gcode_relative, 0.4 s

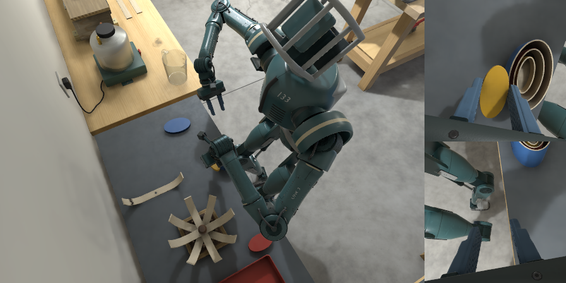R 273 -165 76, -13 55 -83, 97 25 1, 40. L 368 73 83, 6 -25 -97, -97 -25 0, 35. Base. Camera 512 557 1093, -14 -49 -86, -95 30 -1

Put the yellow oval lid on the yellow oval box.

T2 G91 G1 X-31.9 Y-30.5 Z-0.1 A0.0 B0.0 C-0.5 S31.2
